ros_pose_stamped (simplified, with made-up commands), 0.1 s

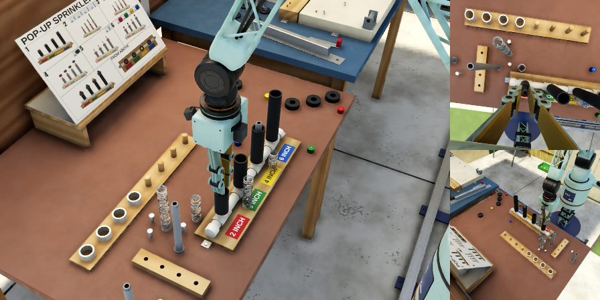R 669 68 163, 0 0 -100, 0 -100 0, 18. Camera 252 834 1109, 34 -64 -69, -88 -47 0
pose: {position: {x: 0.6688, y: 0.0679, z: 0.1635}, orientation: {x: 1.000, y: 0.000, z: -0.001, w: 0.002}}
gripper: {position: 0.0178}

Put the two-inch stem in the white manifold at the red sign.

pose: {position: {x: 0.6688, y: 0.0679, z: 0.1565}, orientation: {x: 1.000, y: 0.000, z: 0.001, w: 0.001}}
gripper: {position: 0.0153}
